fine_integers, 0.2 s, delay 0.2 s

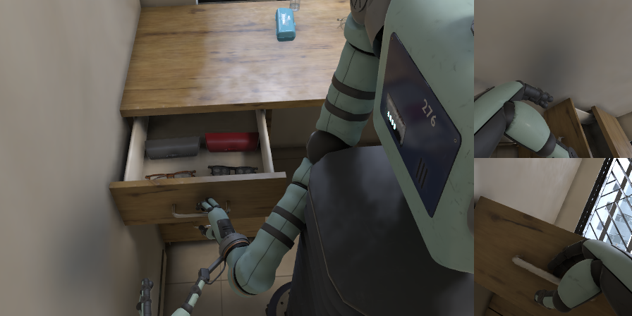R 389 -175 49, 50 -53 -68, 0 -78 62, 32, tips 12 21 104, 18 67 105, 4 64 104. L 421 52 217, -17 -98 2, -93 17 34, 81, tips 13 10 103, 18 -89 104, 3 -89 105. Camera 326 321 802, -3 -67 -74, -100 6 -2
38934,-17512,4862,24017,2284,6463,3199,1236,2093,10436,1790,6675,10476,400,6429,10444,42061,5204,21651,12336,-10423,8263,8060,1269,1025,10334,1784,-8897,10429,340,-8945,10526

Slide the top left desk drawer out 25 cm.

38472,-17126,5552,24027,2267,6459,3512,1239,1660,10451,1788,6390,10529,390,6382,10528,42090,5134,21645,12340,-10427,8255,8060,1268,1025,10334,1784,-8896,10429,340,-8945,10527
